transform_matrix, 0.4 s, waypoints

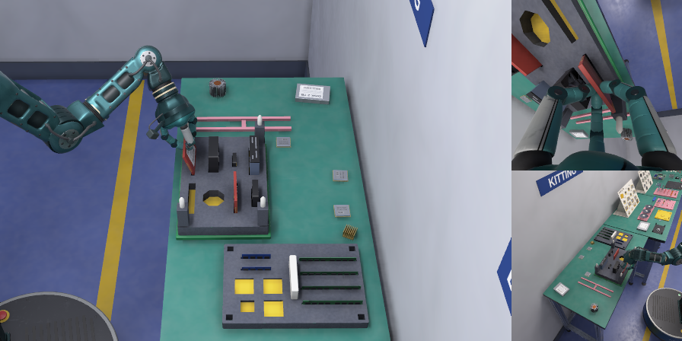R 538 112 108, 22 -4 -97, -25 96 -9, 5, tips 0 -10 149, 12 7 152, -8 4 149. Base. Camera 358 -1208 1351, 19 68 -71, 97 -25 1
matrix: -0.942 -0.250 0.223 0.538 -0.264 0.964 -0.037 0.112 -0.205 -0.094 -0.974 0.108; gripper: 0.005; thumb: 0.000 -0.010 0.149; index: 0.012 0.007 0.152; middle: -0.008 0.004 0.149
base: 0.000 0.000 0.000

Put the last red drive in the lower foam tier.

matrix: -0.944 -0.250 0.217 0.535 -0.269 0.961 -0.062 0.113 -0.193 -0.116 -0.974 0.105; gripper: 0.000; thumb: 0.000 -0.006 0.147; index: 0.000 0.000 0.146; middle: -0.001 0.001 0.145
